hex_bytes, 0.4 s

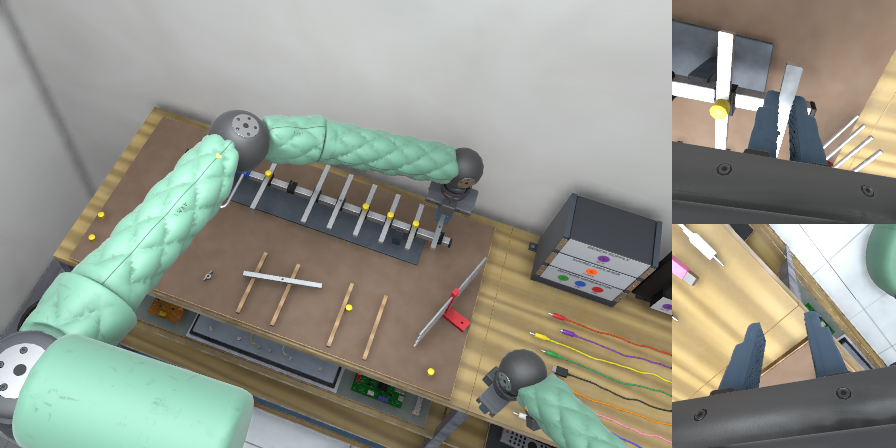R 433 1351 365, 0 100 0, -77 0 -64, 36. L 354 1305 804, 0 100 0, 94 0 -34, 11. Camera 1455, 6 86 51, 100 -7 0

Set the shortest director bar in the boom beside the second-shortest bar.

800800800800800800ABD7EF8598588047FA7E5FFF
